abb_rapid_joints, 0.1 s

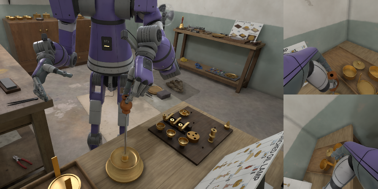R joints -4 10 4 138 32 -62 79, 396 -120 1044, 44 85 -30, 77 -52 -36, 96, tips 15 -12 123, 21 106 124, 4 106 125, -13 107 122. L joints 37 25 -15 120 25 -91 58, 498 146 1070, 17 -43 -89, -94 -35 -1, 7, tips 15 -32 124, 15 -63 125, 7 -45 63, -10 -43 56. Torso joints 524. Base. Camera 1003 184 1365, -87 1 -49, -2 100 7
T_ROB_R: MoveAbsJ [-4.3,9.8,4.5,138.1,31.7,-62.0,78.9], vmax, fine, tool0;
T_ROB_R: g_MoveTo 96.0;
T_ROB_R: Set_thumb [15.0,-12.0,123.1];
T_ROB_R: Set_index [21.1,105.6,124.2];
T_ROB_R: Set_middle [4.0,106.3,125.3];
T_ROB_R: Set_ring [-12.5,106.7,121.6];
T_ROB_L: MoveAbsJ [37.0,25.3,-15.1,120.3,24.7,-90.6,58.3], vmax, fine, tool0;
T_ROB_L: g_MoveTo 7.1;
T_ROB_L: Set_thumb [15.1,-31.8,124.0];
T_ROB_L: Set_index [15.2,-62.8,125.3];
T_ROB_L: Set_middle [6.8,-44.9,62.8];
T_ROB_L: Set_ring [-9.9,-42.9,55.8];
Set_torso [524.1];
Set_base [0.0,0.0,0.0];

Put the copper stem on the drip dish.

T_ROB_R: MoveAbsJ [-4.3,9.8,4.5,138.1,31.8,-61.9,78.9], vmax, fine, tool0;
T_ROB_R: Set_thumb [14.9,-12.0,123.1];
T_ROB_L: MoveAbsJ [36.4,25.3,-15.2,120.1,24.4,-89.9,58.2], vmax, fine, tool0;
T_ROB_L: g_MoveTo 0.0;
T_ROB_L: Set_thumb [16.8,-47.6,118.6];
T_ROB_L: Set_index [18.2,-45.9,119.2];
T_ROB_L: Set_middle [6.8,-45.0,63.0];
T_ROB_L: Set_ring [-9.9,-43.0,55.8];
Set_base [-0.2,-0.1,0.0];
